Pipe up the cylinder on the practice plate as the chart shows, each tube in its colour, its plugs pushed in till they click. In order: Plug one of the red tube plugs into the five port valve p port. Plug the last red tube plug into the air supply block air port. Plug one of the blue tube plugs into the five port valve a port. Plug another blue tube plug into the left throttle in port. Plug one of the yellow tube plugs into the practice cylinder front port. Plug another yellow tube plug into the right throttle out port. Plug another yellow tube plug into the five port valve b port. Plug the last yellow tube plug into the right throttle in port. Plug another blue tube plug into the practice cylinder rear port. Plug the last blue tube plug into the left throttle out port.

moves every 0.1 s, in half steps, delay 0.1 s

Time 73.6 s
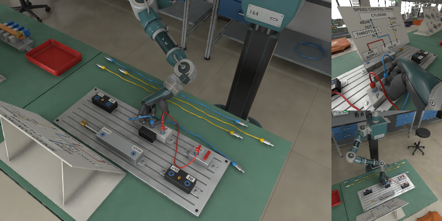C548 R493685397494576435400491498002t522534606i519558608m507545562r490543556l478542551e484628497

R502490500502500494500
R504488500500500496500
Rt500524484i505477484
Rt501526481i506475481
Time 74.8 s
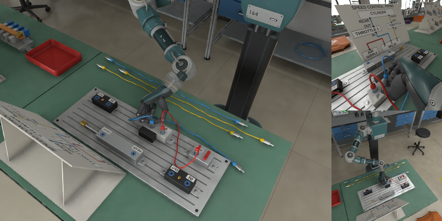C548 R493683397497576435400495498008t517530606i518564607m507543572r490540563l479540556e483625498

R504456540t500500499r500500502l500500501
R508434538502496500500i500499500e487462535
R525418519508490502500t500501500e487454518
R548418494514480505500e494456488
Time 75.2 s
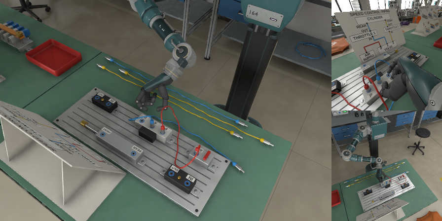C548 R493674405498577436400495498014t517526606i518568607m507543574r490540566l479539559e480621506

R577442467516474507500e504470450
R596470450518470507500e513478422
R604490442520468507500e522488411
R602496442520468509500e530488407
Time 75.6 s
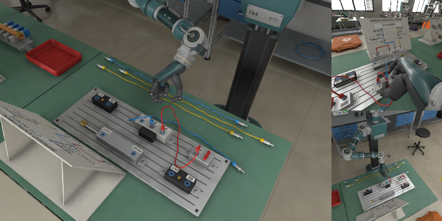C548 R508662400505583445402493480014t517526606i517568607m507543574r490540566l479539559e481614497

R604504442520468507500e538492405
R604508440520468507500e544496408
R602514440518470507500e550498412
R600520440518470507500e555496414
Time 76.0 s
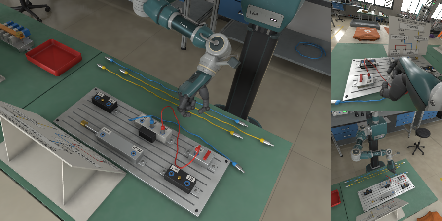C548 R529663388512591460410493457014t517526606i517568607m507543574r490540566l479539559e488612477

R598530442518468507500e559502420
R594540446518468507500e563508426
R584560451516472507500e565522437
R572574459514474505500e562528446
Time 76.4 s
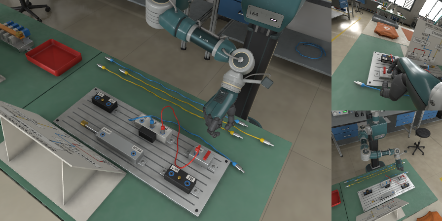C548 R549670376515596476423496437014t517526606i517568607m507543574r490540566l479539559e501612459

R549574472510482502500e545534468
R527564485506492502500
R510544496
R502526500
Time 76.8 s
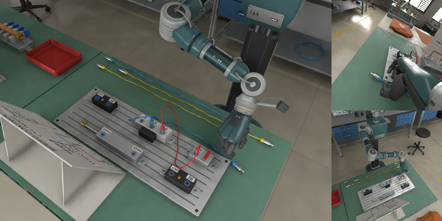C548 R560685370515598487432500427014t517526606i517568607m507543574r490540566l479539559e511618451

R500512502498500500500
hold
R502500500
hold
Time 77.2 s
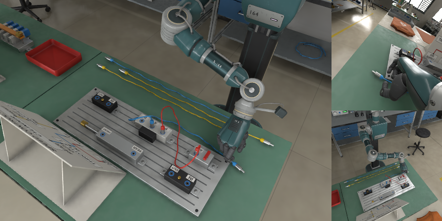C548 R561689370515598486432500427014t517526606i517568607m507543574r490540566l479539559e512621451

hold
hold
R508510490504498504500
R515520479508498508500
R515530477510498510500
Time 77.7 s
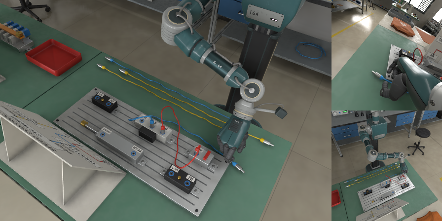C548 R561689369514598487432500426014t517526606i517568607m507543574r490540566l479539559e513621450

R511534482510498510500
R506532494
R506524502e512508494
R510514508500498502500
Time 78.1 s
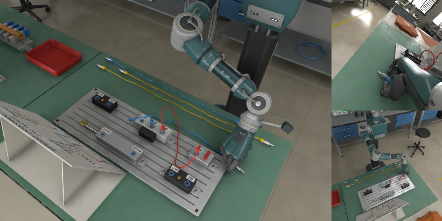C548 R563696365508599494433501425014t517526606i517568607m507543574r490540566l479539559e521624446

R516504513498496500500
R517500517496494498500
R513500517494492494500
R513500519490490488500
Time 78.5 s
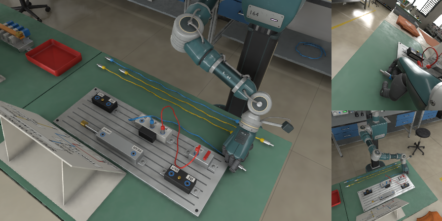C548 R565698368509599492435500424014t517526606i517568607m507543574r490540566l479539559e520624446

R513500519487490483500
R513500519483490477500
R513502519481490471500e456524542
R511504518479492469500e458528546
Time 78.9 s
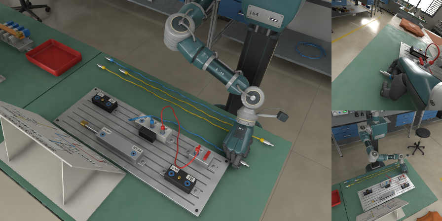C548 R569698371521597484441500419014t517526606i517568607m507543574r490540566l479539559e514627452

R511506518479494469500e464536549
R508506512487498479500
Ri500499501m499501502
hold
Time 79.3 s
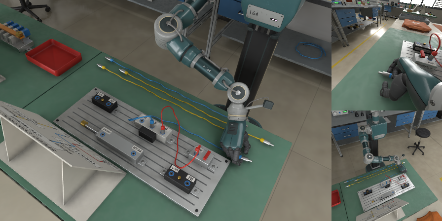C548 R571698374540588473444500417014t517527606i517568607m507543573r490540566l479539559e506633461

hold
hold
hold
R504498500506496508500r499500500
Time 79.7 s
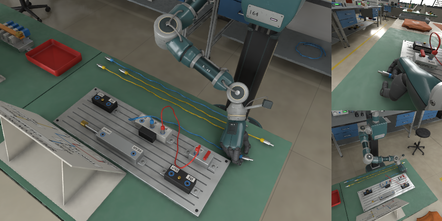C548 R571698374540587473444500417014t517527606i517567608m506544574r490540566l479539559e506633461

R504494502508494512500
R506494504506496510500
R506498508502498504500i500500499
R502504502500496498500m501500500r501500500
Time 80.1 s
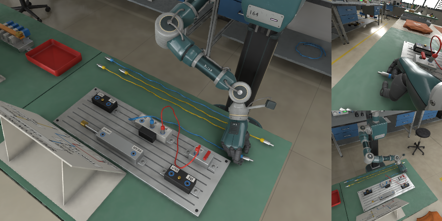C548 R571697374536591477447500415014t517527607i517568608m506544575r490540566l479539559e507631459

R496508494496492494500
R494506492
R498504498
hold
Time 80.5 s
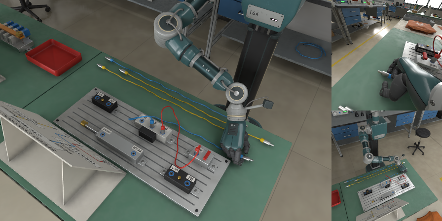C548 R571698374539589477450500413014t518526606i517568607m507544575r490540566l479539559e506631460

Rt499500500
hold
hold
Rt498500501i500500501
hold
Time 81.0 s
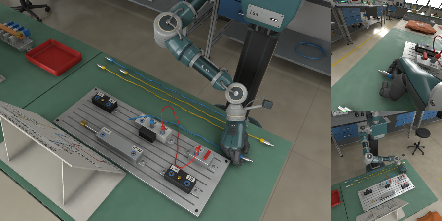C548 R571698374539589477450500413014t518526606i517567607m507544575r491540566l479539559e506631460

hold
hold
Rt499502500i500498500
Rt499505500i500495500
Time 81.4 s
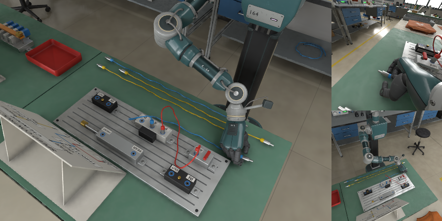C548 R571698374539589477450500413014t518526607i517567608m507544575r491540566l479539559e506631460

Rt500505500
Ri501495500
Ri501495500
Rt500502500i501495500
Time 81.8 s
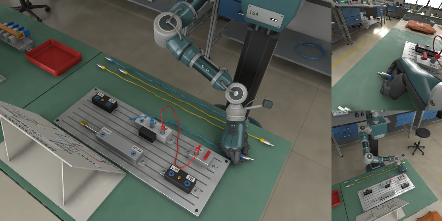C548 R571698374539589477450500413007t518531606i518563608m507544575r491540566l479539559e506631460

Rt499502500i500495500
Rt499503500i499500500
Rt500507497i501493496m499500499r500500499
Rt501516491i503484490m500500497r500500497l500500498
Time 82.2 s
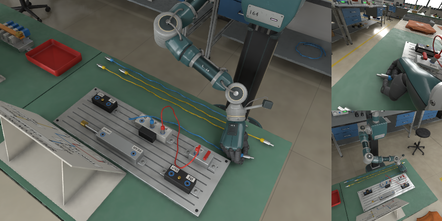C548 R571698373539589477450500413004t518532607i518558608m507544575r491540566l479539559e506631460

Rt503524485i506477484
Rt503523485i505478484m500500497r500500497l501500497
Rt503523486m500500497r500500497
Ri505478485m500500497l501501497
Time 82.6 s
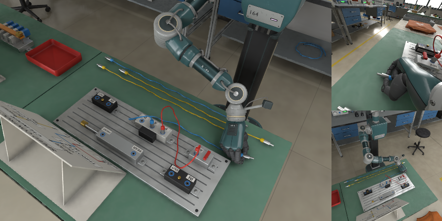C548 R571698374539589477450500413000t518535605i519557607m507544572r491540563l479539557e506632460

Rm500500497r500500497
hold
R502490500t502518489i504481488m500500497r499500497l500500498
R500474500t501516491i503483490m500500497l500500498
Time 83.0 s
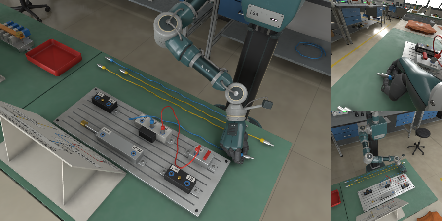C548 R571698374539589477450500413000t518535605i519557607m507544568r491540560l479540554e506632460

R498448498502498506500t501512493i503486492m500500497r500501498l500500498e490454490
R494428496503494514500t501508496i502490495m500500497r500501498l500501498e493434482
R490422492505488528500t500505497i501493496m500500497r500501498e501420474
R482428487506486540500t500505498m500501498r500501499e511414468
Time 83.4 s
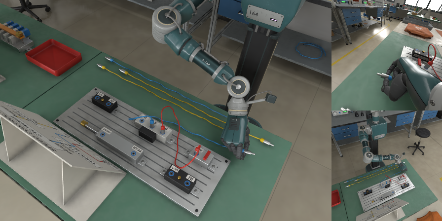C548 R569689373535591479451498413001t518535606i519557608m507544564r490540557l479540552e504623459

R475438483508484546500i500493496r500502499l500501499
R469446479508482548500t500504498i501494497
R461454474508482548500r499502500
R455462472508484548500
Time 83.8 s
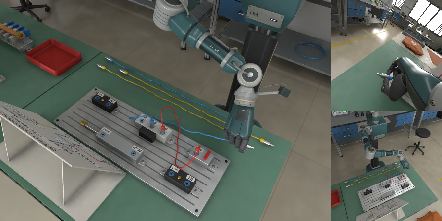C548 R563676370507599486464490407002t518534606i518557608m507545562r490542556l478542550e508607452

R453470470508484548500e531448479
R451474468506482548500e531454481
R449478468506482548500
R449482468506484548500
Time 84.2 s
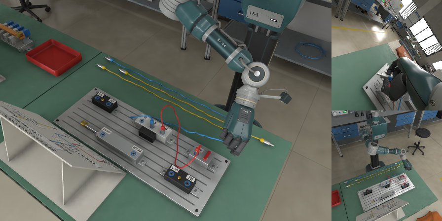C548 R551669363474596491481486403002t518534606i518558608m507545562r490543556l478542550e513595448

R449486468508484548500t500506497i501493496
R447486468508482548500t500507496i501491495e519506487
R447490468506482548500t500508496i502490495e512520488
R445496468506482548500t500509496i502490494e508532490
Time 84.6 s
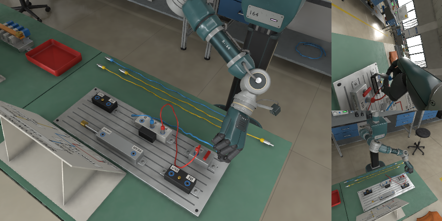C548 R538665356444582491498488401002t518534606i518557608m507545562r490543556l478542550e519592445

R447502466506482548500t501510495i503489493e506538494
R447512468506482546500e504554492
R451528472504486538500i500489494
R457542476503490528500e506566496
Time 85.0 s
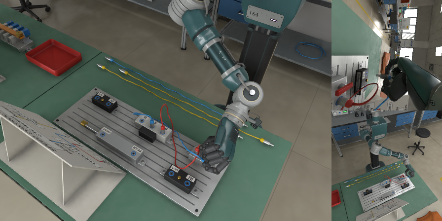C548 R526665349421559486514496401001t518534606i525556607m507545562r490543556l478542550e520600444

R475544485501494516500e502568502
R488538494e502550504
R498520500
R502512502t500506497i502492496
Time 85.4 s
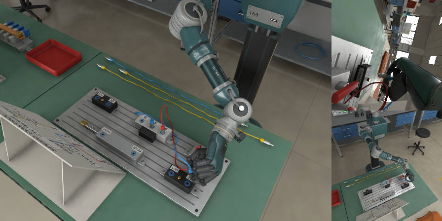C548 R519673345414549483519500402002t518534606i518557608m507545562r490543556l478542550e521612444

R502502502500500502500t500505498i501494497
hold
Rt500505498
R502500500
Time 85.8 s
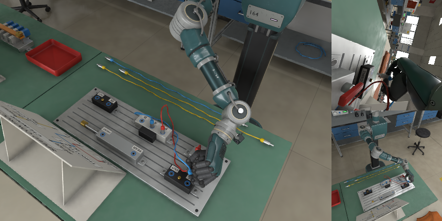C548 R519675345414548483519500402002t518534606i518557608m507545562r490543556l478542550e521613444

hold
hold
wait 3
R502500504
hold
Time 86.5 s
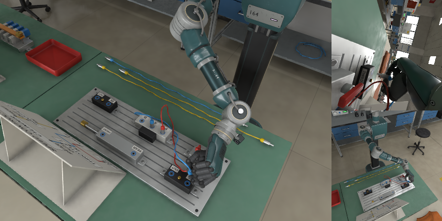C548 R519675345414548483519500402002t518534606i518557608m507545562r490543556l478542550e521613444

hold
hold
R496500498494500506500e500520504
R492500496487500514500
R490508496485500515500i501493497e506540504
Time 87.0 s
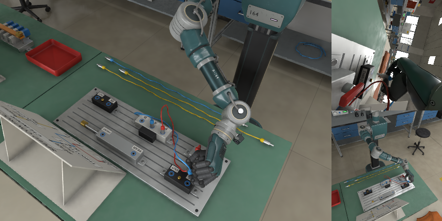C548 R518675345413546482519499402002t518534606i518557608m507545562r490543556l478542550e521614444

R494514496487500514500i501494497e508542506
R498518500i501493497e508538504
R502516500e506528506
R502516502e506524504
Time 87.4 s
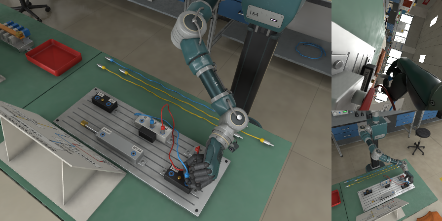C548 R516677344410538479519493402002t518534606i518557608m507545562r490543556l478542550e522622445

R500514502e506524502
R502508500e506514500
Rt500506497
Rt500505498
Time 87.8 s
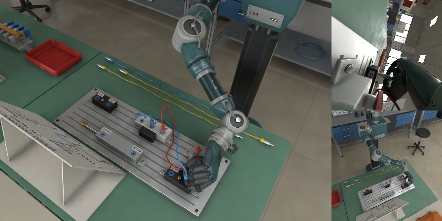C548 R516680344410537479519493402002t518534606i518557609m507545562r490543556l478542550e523626445

Rt501506497i502492496
Rt501509496i502490495m500500501l500500501
R504502504t502516492i504484490m500500502r500499501
R506504504t503523486i505478484e502516504
